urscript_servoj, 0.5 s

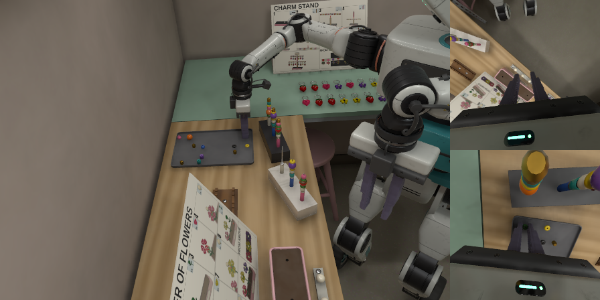R joints 106 118 -115 113 -101 83 48, 225 -558 17, 0 0 -100, 77 64 0, 15. L joints 112 4 -88 57 107 -105 55, 520 20 298, 0 0 -100, 0 100 0, 30. Torso joints 334. Base. Camera 1020 138 864, -53 -54 -66, -66 75 -9
servoj([1.8427, 2.0521, -2.0009, 1.9640, -1.7555, 1.4479, 0.8294]) # right
rq_move(226) # right
servoj([1.9555, 0.0754, -1.5428, 0.9888, 1.8657, -1.8268, 0.9582]) # left
rq_move(195) # left
set_torso([0.334])
set_base([0.000, 0.000, 0.0000])

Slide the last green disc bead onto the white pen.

servoj([1.8749, 2.0361, -1.8730, 2.0505, -1.7002, 1.6083, 0.9118]) # right
rq_move(255) # right
servoj([1.9554, 0.0750, -1.5429, 0.9868, 1.8656, -1.8273, 0.9565]) # left
